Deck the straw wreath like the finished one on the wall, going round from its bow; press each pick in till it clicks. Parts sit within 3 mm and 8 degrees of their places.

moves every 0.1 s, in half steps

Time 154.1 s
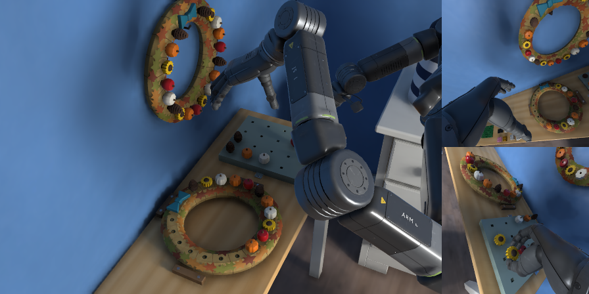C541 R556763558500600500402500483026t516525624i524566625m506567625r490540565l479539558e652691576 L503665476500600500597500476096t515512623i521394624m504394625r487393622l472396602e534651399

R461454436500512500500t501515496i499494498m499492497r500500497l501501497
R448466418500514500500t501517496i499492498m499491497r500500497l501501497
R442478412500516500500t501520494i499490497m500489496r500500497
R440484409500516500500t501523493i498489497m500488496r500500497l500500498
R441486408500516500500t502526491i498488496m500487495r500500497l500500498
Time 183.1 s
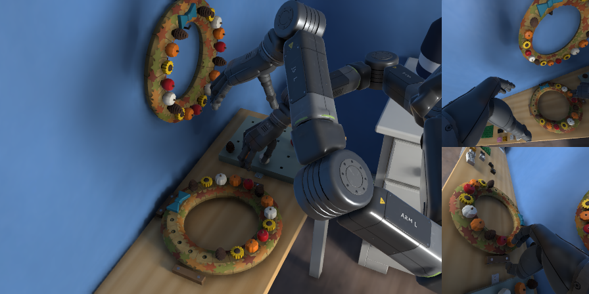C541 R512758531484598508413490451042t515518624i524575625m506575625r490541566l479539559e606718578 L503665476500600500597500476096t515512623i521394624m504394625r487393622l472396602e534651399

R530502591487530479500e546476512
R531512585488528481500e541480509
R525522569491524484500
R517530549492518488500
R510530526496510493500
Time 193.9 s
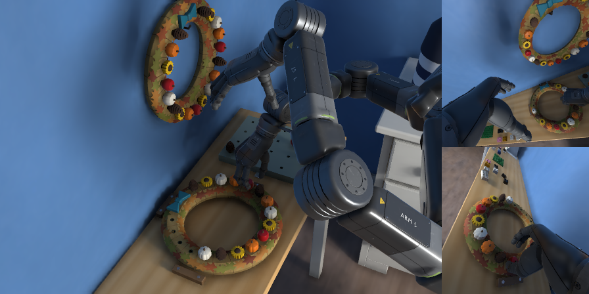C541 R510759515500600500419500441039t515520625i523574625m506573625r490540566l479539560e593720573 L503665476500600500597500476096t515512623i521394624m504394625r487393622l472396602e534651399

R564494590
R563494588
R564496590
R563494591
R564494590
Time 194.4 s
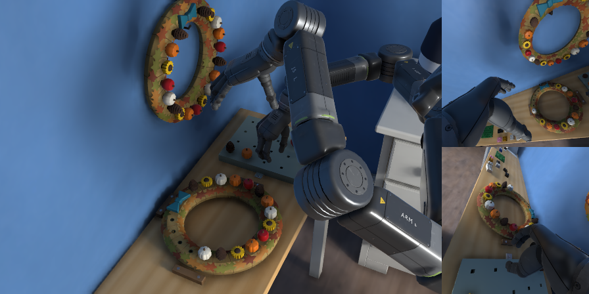C541 R527758540500600500419500441039t515520625i523574625m506573625r490540566l479539560e618714581 L503665476500600500597500476096t515512623i521394624m504394625r487393622l472396602e534651399

R563494588
R563500588
R560508585
R551522572
R538530554
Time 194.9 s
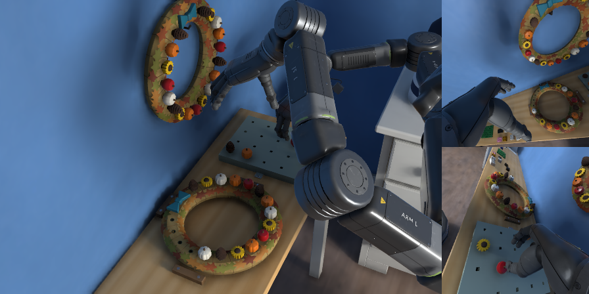C541 R542760563500600500419500441039t515520625i523574625m506573625r490540566l479539560e636706581 L503665476500600500597500476096t515512623i521394624m504394625r487393622l472396602e534651399

R521532529
R508526509
R501514499
hold
hold
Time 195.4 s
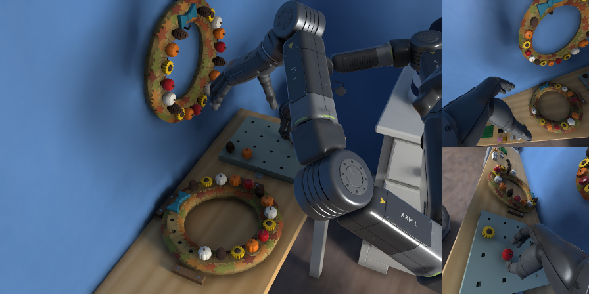C541 R544766567500600500419500441039t515520625i523574625m506573625r490540566l479539560e638705581 L503665476500600500597500476096t515512623i521394624m504394625r487393622l472396602e534651399

hold
hold
hold
R499496496
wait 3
R503504497
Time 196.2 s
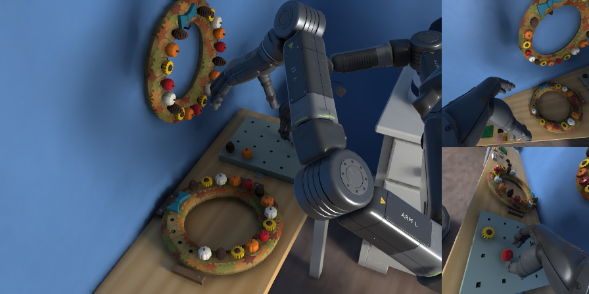C541 R544766567500600500419500441039t515520625i523574625m506573625r490540566l479539560e638705581 L503665476500600500597500476096t515512623i521394624m504394625r487393622l472396602e534651399

R503510497
R503520497
R501524499t500504500i500498500m500497500
R501522499t500506500i500495500m500495500
R500514497t500506500m500495500
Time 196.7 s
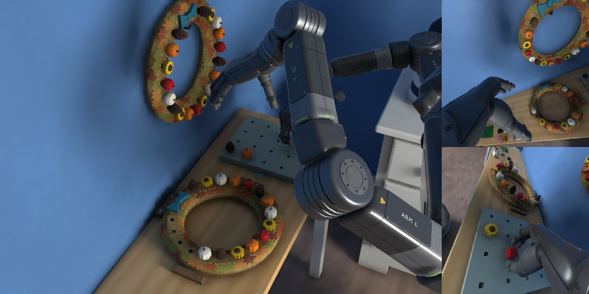C541 R544771567500600500419500441034t515523625i523572625m506571625r490540566l479539560e637706581 L503665476500600500597500476096t515512623i521394624m504394625r487393622l472396602e534651399

Rt500506500i500495500m500495500
R501500499t500506500i500495500m500495500
Rt500501500m500495500
R501496499i500495500m500500499
R501484499t501512497i500496499m500495498r500500499l500500499
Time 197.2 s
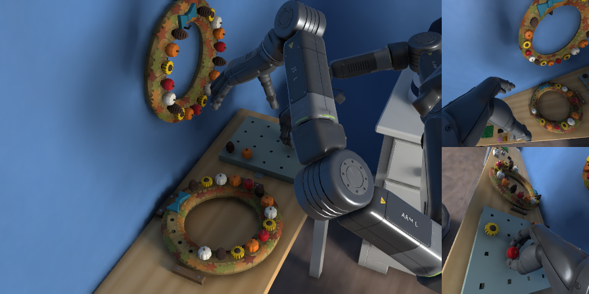C541 R544772567500600500419500441026t515525625i524566626m506566626r490540566l479539560e637706581 L503665476500600500597500476096t515512623i521394624m504394625r487393622l472396602e534651399

R500470497t502524492i499493497m500491496r500500497l500500497
R496452493t503528490i498491497m500488496l501500497
R490440482i498490497r500500497
R472442460i498488497m499487495r500500497l501501498
R452450438m499486494l500500498
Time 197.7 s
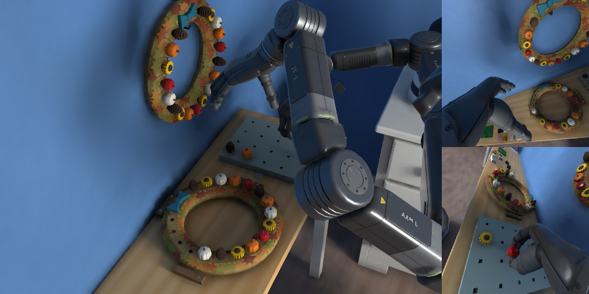C541 R542761563500600500419500441022t515530624i524567625m506567626r490540562l479539556e636706581 L503665476500600500597500476096t515512623i521394624m504394625r487393622l472396602e534651399

R438464422i498487496m499485494r500500497l500500498e436524506
R434476417t502525491r500500497l500500498
R433482413l500501498
R434486411t502526490i499486496r500501497l500501498
R433486410t502527490m500485494l500501498
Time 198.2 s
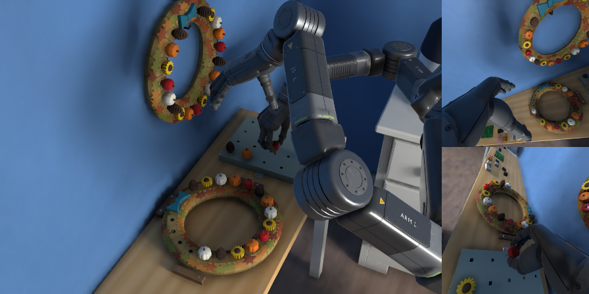C541 R524755542501600500419501441022t515530624i524566625m506567625r490540558l479540553e616713581 L503665476500600500597500476096t515512623i521394624m504394625r487393622l472396602e534652399

R433486413
R433486413r499501499l500501499
R433486413
R433486413e407506462
R433488413r500502499e407500457
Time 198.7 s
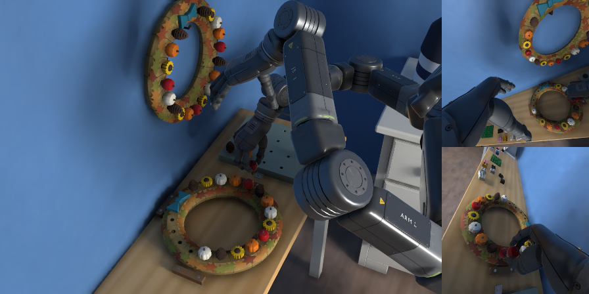C541 R507752519501600500419501441022t515530624i525566625m506567625r490542556l478541551e590717573 L503665476500600500597500476096t515512623i521394624m504394625r487393622l472396602e534651399

R433486413e411498451
R435488413
R433486413
R433488413
R433486413
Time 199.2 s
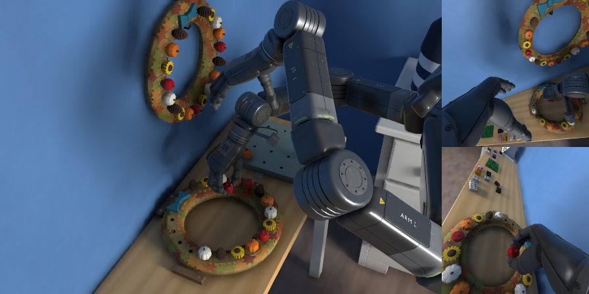C541 R490750498501600500419501441022t515530624i525566625m506567625r490543556l478541551e567717557 L503665476500600500597500476096t515512623i521394624m504394625r487393622l472396602e535651399

R433486413
R434490414e435484419
R437496414e441484413
R441508422e451494415
R447524432e462504419
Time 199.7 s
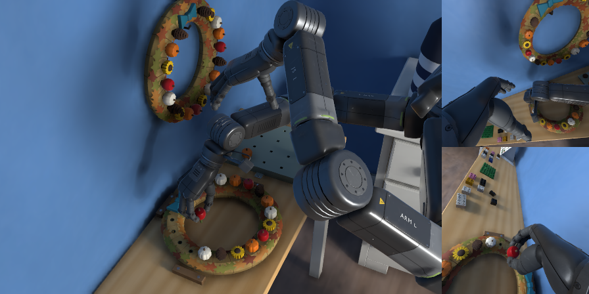C541 R471748473501600500419501441022t515530624i525566625m506567625r490543556l478541551e551713534 L503665476500600500597500476096t515512623i521394624m504394625r487393622l472396602e535651399

R462546451e476516438
R476556468
R488552484
R496534496
R500516500
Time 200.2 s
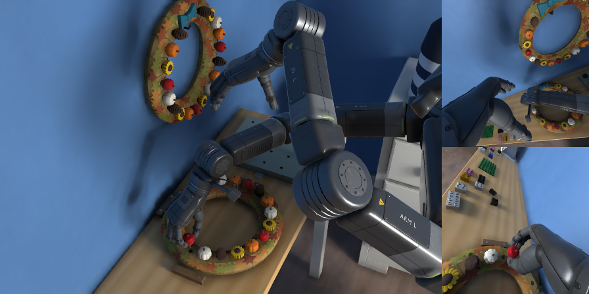C541 R465761465501600500419501441022t515530624i525566625m506567625r490543556l478541551e547718523 L503665476500600500597500476096t515512623i521394624m504394625r487393622l472396602e535651399

R501504501
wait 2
R503498500
hold
R503500500
R504504502
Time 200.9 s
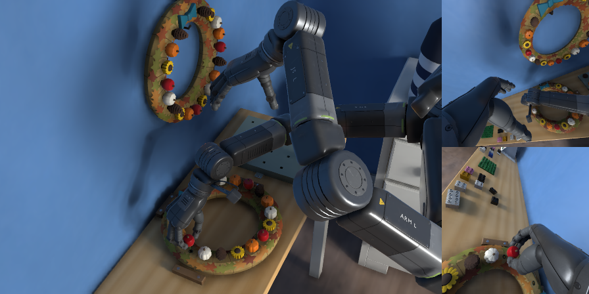C541 R465762465500600500419500441022t515530624i525566625m506567625r490543556l478541551e548719524 L503665476500600500597500476096t515512623i521394624m504394625r487393622l472396602e535651399

R504508502i497486495
R503510500
R503508500
R503508500
R500508500
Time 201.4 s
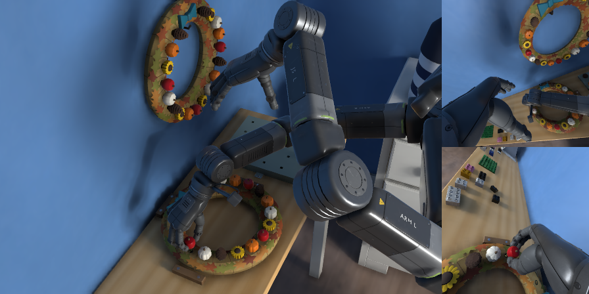C541 R465765465500600500419500441022t515529624i524566625m506566625r490543556l478541551e548720524 L503665476500600500597500476096t515512623i521394624m504394625r487393622l472396602e535651399

R501510499
R501510499
R503510500
R503510500
R503510500
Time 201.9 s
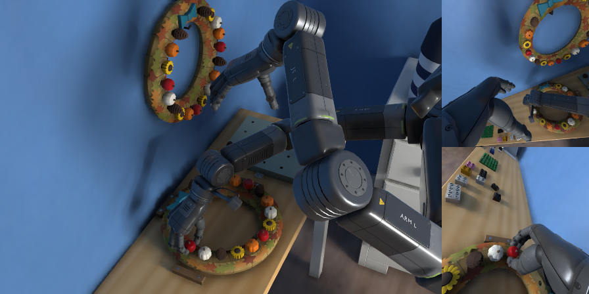C541 R465768465500600500419500441022t515529624i524566625m506566625r490543556l478541551e548722523 L503665476500600500597500476096t515512623i521394624m504394625r487393622l472396602e535651399

R501508501
R500508500
R501512499
R503516500500500500500
R503520500
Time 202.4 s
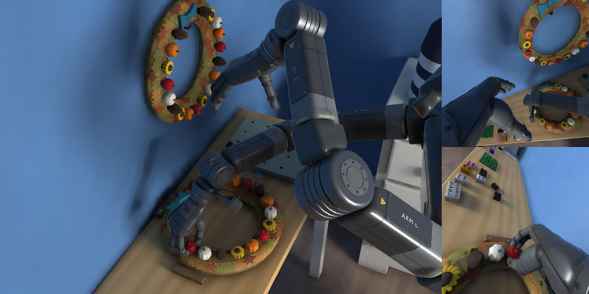C541 R465769465499600500419499441021t515529624i524565625m506566625r490543556l478541551e549723523 L503665476500600500597500476096t515512623i521394624m504394625r487393622l472396602e534651399

R500498500500500500500
hold
hold
hold
hold
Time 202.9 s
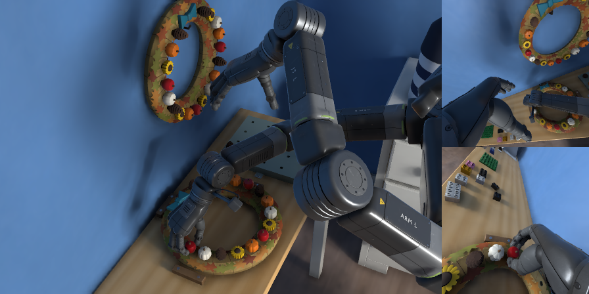C541 R465769465500600500419500441022t515528624i524564625m506565625r490543556l478541551e549723523 L503665476500600500597500476096t515512623i521394624m504394625r487393622l472396602e534651399

hold
Rt501523492i498490497m500490496
Rt500509498i499496499m500496499
Rt500499500i500501500m500501500
Rt500499500i500501500m500501500
R503500500t500499500i500502500m500502500
hold
R503496500t500499500i500502500m500502500
R503484500t500493499i500507500m500506500r500499502l500499502
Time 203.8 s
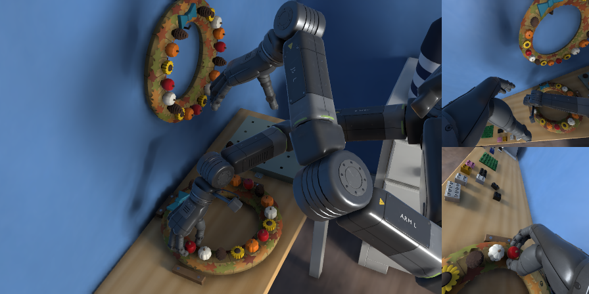C541 R465769465500600500419500441027t515525625i523567625m506568625r490543556l478541551e549723523 L503665476500600500597500476096t515512623i521394624m504394625r487393622l472396602e535651399

R503472500i500507500m500506500r500498506l500499503
R511466506t500496499m500504500r500499504l501497504
R522464518t500499500m500502500r500497504l501499505
R543470539t500499500i500501500m500502500r500498504l500500503
R563480559l500500503
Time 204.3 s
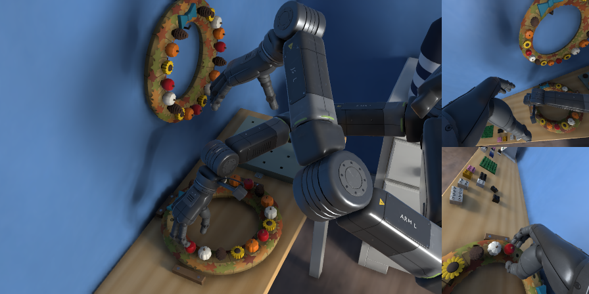C541 R468762468499600500419499441040t515519624i523574625m506574625r490540561l479539556e551721531 L503665476500600500597500476096t515512623i521394624m504394625r487393622l472396602e535651399

R578488572
R585490577r500500502e561502595
R585494577l501500501e569498589
R586496578
R585496577r500501501l500500501
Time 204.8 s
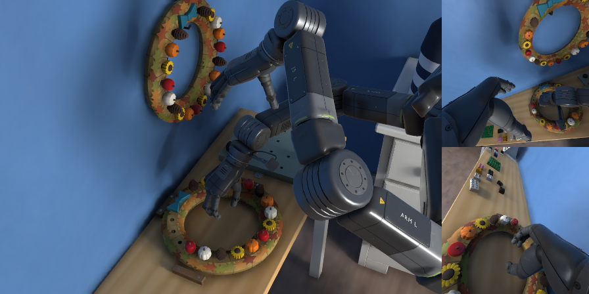C541 R490760490499600500419499441041t515519624i524575625m506575625r490539565l479539559e568722556 L503665476500600500597500476096t515512623i521394624m504394625r487393622l472396602e535651399

R585498577
R585496577
R585496577
R585494577
R585496577
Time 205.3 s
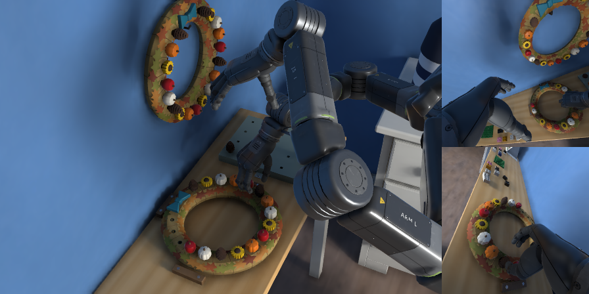C541 R510759509499600500419499441041t515519624i524575625m506575625r490540566l478539560e592721573 L503665476500600500597500476096t515512623i521394624m504394625r487393622l472396602e534651399

R584496575
R584496575
R584494575
R582496574
R582500574
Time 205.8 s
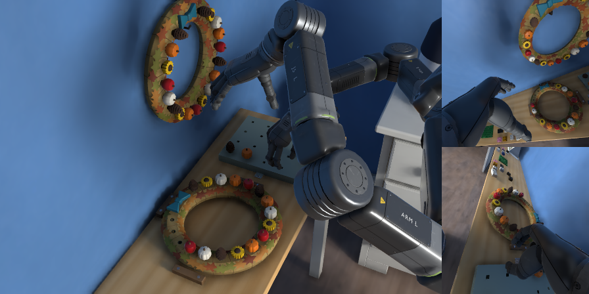C541 R534758532499600500419499441041t515519624i524575625m506575625r490540566l478539560e622713581 L503665476500600500597500476096t515512623i521394624m504394625r487393622l472396602e534651399

R580504574
R573516566
R558530553
R537534532
R516530512
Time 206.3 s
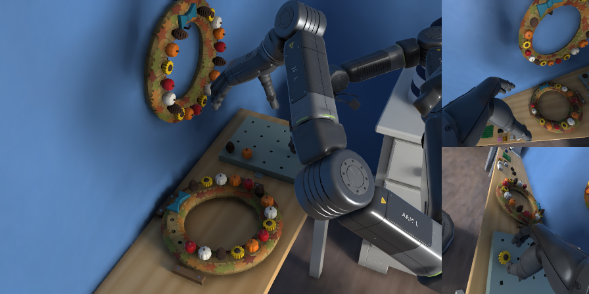C541 R550763548499600500419499441041t515519624i524575625m506575625r490540566l478539560e642702580 L503665476500600500597500476096t515512623i521394624m504394625r487393622l472396602e534651399

R504518502
hold
hold
hold
R500504497
R500510497
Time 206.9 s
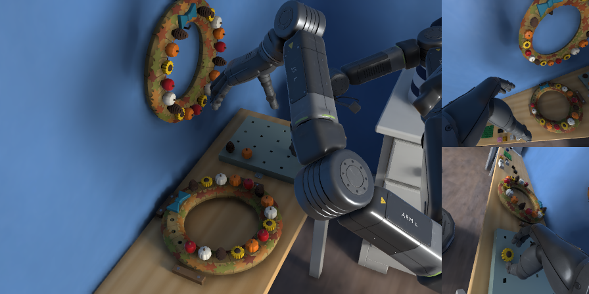C541 R551767548499600500419500441041t515519624i524575625m506575625r490540566l478539560e642702580 L503665476500600500597500476096t515512623i521394624m504394625r487393622l472396602e534651399

R500518497
R500524497t500502500i500499500m500497500
R500522497t500504500i500497500m500495500
R501514499
R501504499t500504500i500497500m500495500
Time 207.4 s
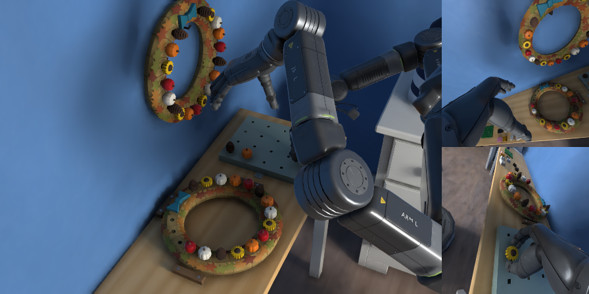C541 R550773548500600500419500441035t515521624i523572625m506571625r490540566l478539560e641703580 L503665476500600500597500476096t515512623i521394624m504394625r487393622l472396602e534651399

Ri500497500m500495500
Rt500503500i500497500m500495500
Rt500503500i500497500m500495500
R500484497t500498501i500497501m500501500
R500468497i500497501
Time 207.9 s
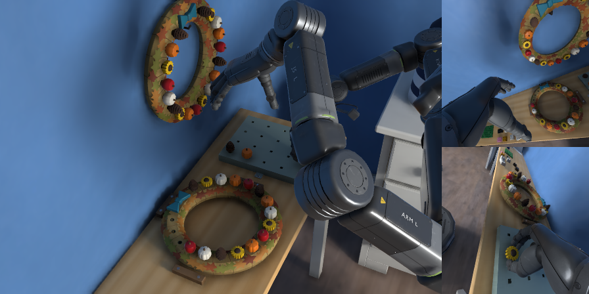C541 R550772548500600500419500441030t515523624i524568625m506567626r490540566l478539560e641703580 L503665476500600500597500476096t515512623i521394624m504394625r487393622l472396602e534651399

R499440496500502500500t500499500i500496500
R496420493i500494500
R484416485501504499500i500496500
R472424474501506499500t501514497i499495498m500495498r500500499l501500499
R454440461500508500500t502524494i499492497m500490497r500500497l501500497
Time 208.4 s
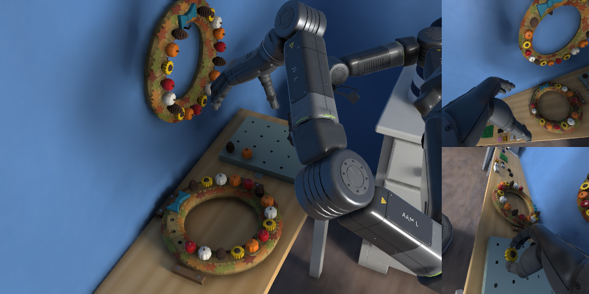C541 R547754545500600500417500444030t515521624i524565626m506567625r490540566l479539559e640703580 L503665476500600500597500476096t515512623i521394624m504394625r487393622l472396602e534651399

R442460453500508500500t503529492i498488496m499488496
R427480442500508500500i498486495r500500497e405536508
R419494433500508500500t502522494i498487496m500491496r500500497l501500497e391532501
R415502429500508500500t502519495i498488496m500492497
R415508429500508500500t502522493i498487496m500491496r500500497
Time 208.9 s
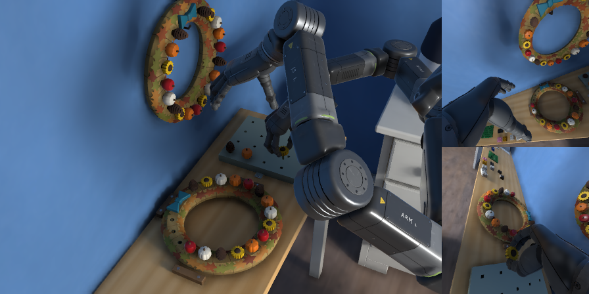C541 R528749530501600500413501450026t515525624i524566625m506566625r490540561l479539555e614712581 L503665476500600500597500476096t515512623i521394624m504394625r487393622l472396602e534651399

R416508430501508501500t502521494m500492497r500500497l500500498
R415508429501510501500t502524493i498486496m500490497l500500498
R415508429500510503500t502527491i498485495m500489496r500501498l500501498
R416508430500508503500t503528491i498484495
R416510430501508501500m500488495r499501499l500501499
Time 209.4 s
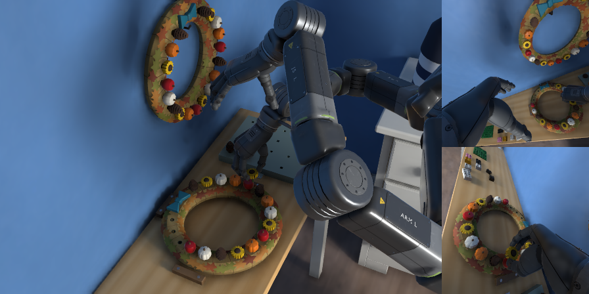C541 R505752511500600500410500457025t515525624i524565625m506566625r491540558l479540552e586719570 L503665476500600500597500476096t515512623i521394624m504394625r487393622l472396602e534651399

R413510430500508500500r499501499l500501499
R413508430500508500500e413502433
R415508429500510503500e419498430
R415508429500510503500r500501499l500501499
R413512430501508501500
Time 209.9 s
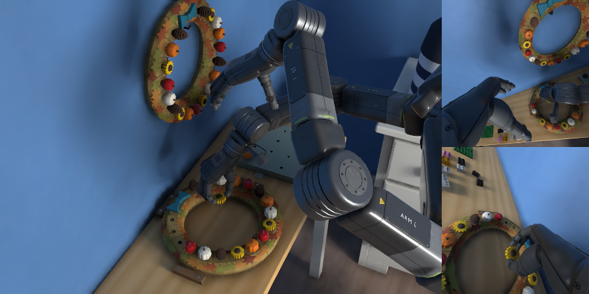C541 R482755492501600500407501464025t515525624i524565625m507565625r490541557l479541551e563720551 L503665476500600500597500476096t515512623i521394624m504394625r487393622l472396602e534651399

R415510432501508501500
R415512432500508503500
R421514436500508503500
R432516445500508503500
R455518465
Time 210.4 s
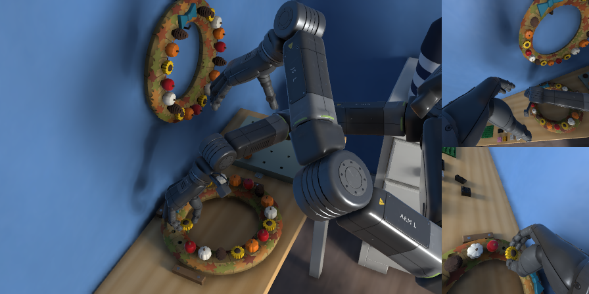C541 R461759475501600500404501471025t515525624i524565625m507565625r490542556l478542551e548719526 L503665476500600500597500476096t515512623i521394624m504394625r487393622l472396602e535651399

R477518483
R492512497t503525492i497486495m499490496r500501499
Rt503520495i498489497m499492497
hold
hold
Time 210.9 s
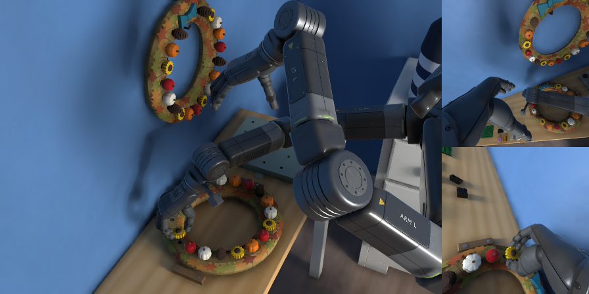C541 R457762473500600500404500472026t516525624i524565626m506565625r490543556l478542551e547720521 L503665476500600500597500476096t515512623i521394624m504394625r487393622l472396602e535651399

Ri498488496
hold
hold
R503498503
hold
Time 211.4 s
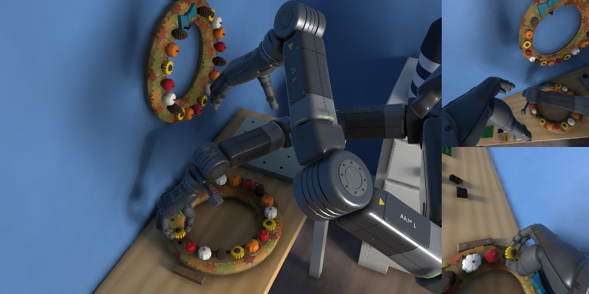C541 R457762473500600500404500472026t516524625i524565625m506565625r490543556l478542551e547720522 L503665476500600500597500476096t515512623i521394624m504394625r487393622l472396602e535651399

R503496500
hold
hold
R501498499
R502502496
R502506496
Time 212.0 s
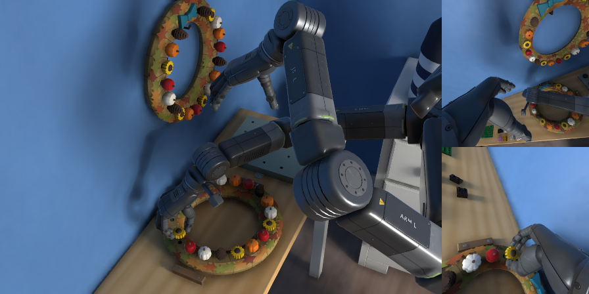C541 R457763473500600500404500472026t516524625i524565625m506565625r490543556l478542551e547720522 L503665476500600500597500476096t515512623i521394624m504394625r487393622l472396602e535651399

R503508497
R503508500
R503510500t501520494
R503510500
R501510499
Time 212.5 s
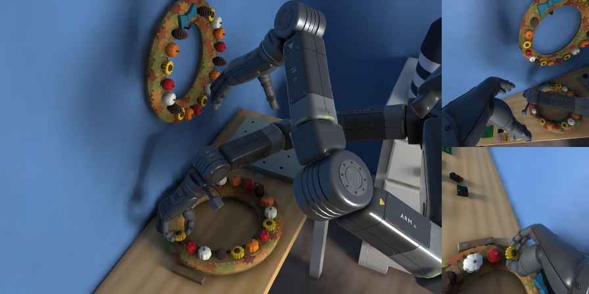C541 R457765472499600500404499472026t515524624i524565625m506565624r490543556l478542551e547721521 L503665476500600500597500476096t515512623i521394624m504394625r487393622l472396602e535651399

R503514500t502523493i498487496m500491497
R503518500501502499500t502526492i498486496m500490496
R501522501t503529491i497485495m500489496
R501498501500500500500
Ri498486496
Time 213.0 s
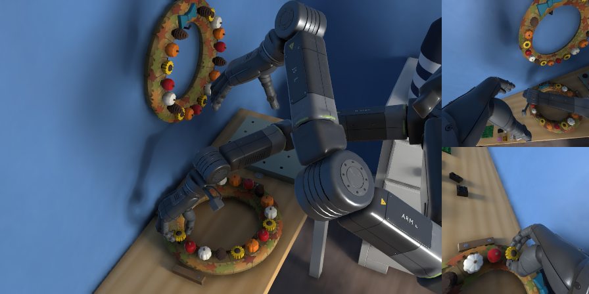C541 R457765472499600500404499472025t515525624i523565625m506565624r490543556l478542551e547722521 L503665476500600500597500476096t515512623i521394624m504394625r487393622l472396602e534651399

Rt503529490
hold
R504500499
hold
hold
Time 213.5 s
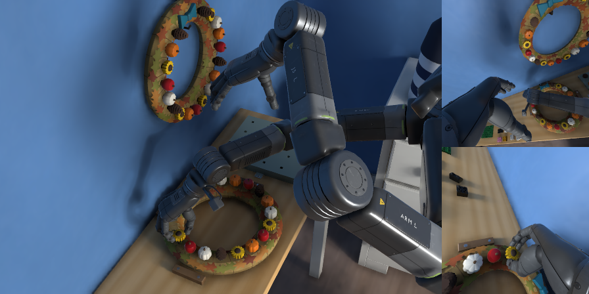C541 R457765472499600500404499472025t515525624i525565626m507566625r490543556l478542551e547722521 L503665476500600500597500476096t515512623i521394624m504394625r487393622l472396602e535651399

R503496500501500499500
R504490502
R501484501t503524492i497487495m499489495
R501484501t502519495i497489497m499491497
R503488500
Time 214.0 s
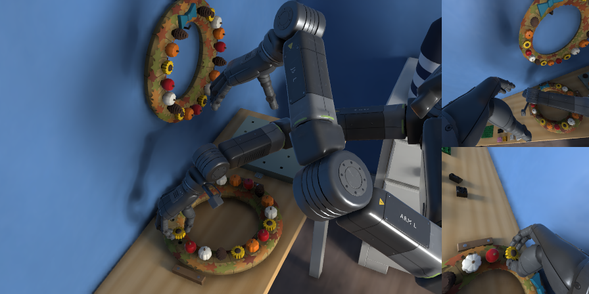C541 R457763473500600500404500472026t515525624i524566626m506565625r490543556l478542551e547721521 L503665476500600500597500476096t515512623i521394624m504394625r487393622l472396602e535651399

Ri498489497m500492497
hold
hold
R501500499
R501502499
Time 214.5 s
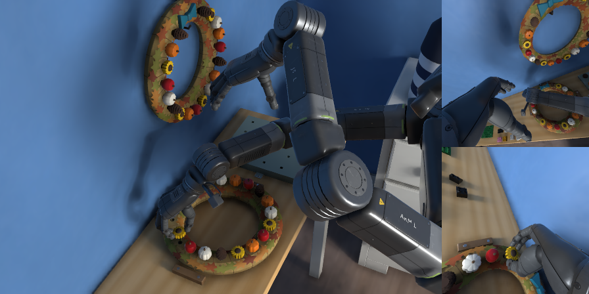C541 R457763473500600500404500472026t515524624i524565626m506565625r490543556l478542551e547720521 L503665476500600500597500476096t515512623i521394624m504394625r487393622l472396602e535651399

R501504499
R503506500
R503510500
R503510500
R503510500
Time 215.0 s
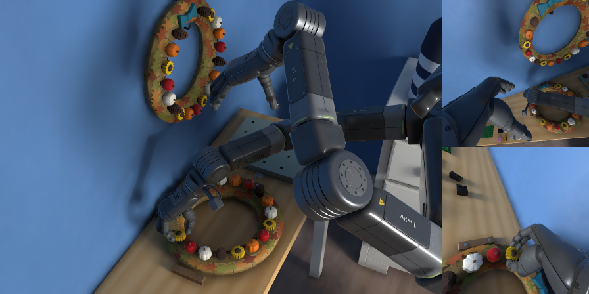C541 R457765473500600500404500472026t515524624i524565626m506565625r490543556l478542551e547722521 L503665476500600500597500476096t515512623i521394624m504394625r487393622l472396602e535651399

R503510500
R503510500
R503514500t501523493i498488496m500491496
R503514500t502526492i498486495m500489496
R501510499t501524493i498487496m500490496
